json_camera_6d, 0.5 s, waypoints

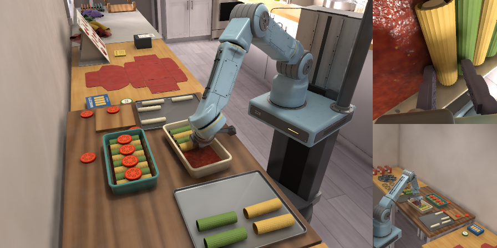R 49 70 985, -6 42 90, -40 -84 37, 32. Camera 616, 0 -84 -54
{"arm": {"position": [0.049, 0.070, 0.985], "rotation": [-0.914, 0.341, -0.218, -0.401, -0.840, 0.366], "gripper": 0.032}}

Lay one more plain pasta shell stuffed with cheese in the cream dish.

{"arm": {"position": [0.050, 0.046, 0.958], "rotation": [-0.914, 0.340, -0.220, -0.401, -0.838, 0.370], "gripper": 0.032}}
